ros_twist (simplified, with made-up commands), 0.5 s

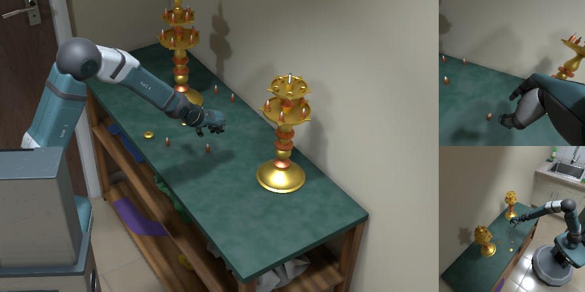R 427 -430 112, 35 6 -94, 22 -98 2, 23, tips 15 20 125, 15 73 125, 6 44 74. Base. Camera -988 -404 1253, 76 -3 -65, -4 -100 0

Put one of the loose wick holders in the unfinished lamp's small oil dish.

twist: {linear: {x: 0.038, y: 0.017, z: -0.096}, angular: {x: 0.00, y: 0.08, z: 0.15}}
gripper: {position: 0.023}
thumb: {thumb_x: 0.000, thumb_y: 0.000, thumb_z: 0.000}
index: {index_x: 0.000, index_y: 0.000, index_z: 0.000}
middle: {middle_x: 0.000, middle_y: 0.000, middle_z: 0.000}
cmd_vel: {linear: {x: 0.000, y: 0.000}, angular: {z: 0.000}}
